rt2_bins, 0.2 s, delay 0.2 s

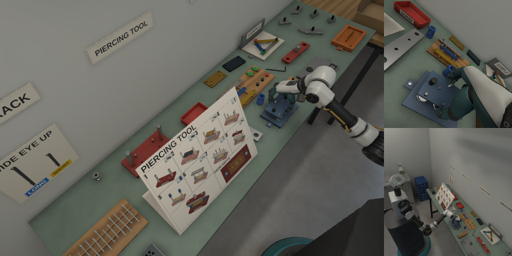R 535 -399 48, -2 1 -100, 99 -10 -2, 65, tips 15 6 124, 24 87 125, 6 87 125, -10 40 63, -21 40 57. Base. Camera 397 401 917, 35 -46 -82, -82 -58 -2

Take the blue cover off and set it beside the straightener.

0 129 127 133 128 128 128 126 128 130 127 127 126 128 128 126 128 128 128 128 128 129 127 128 128 128
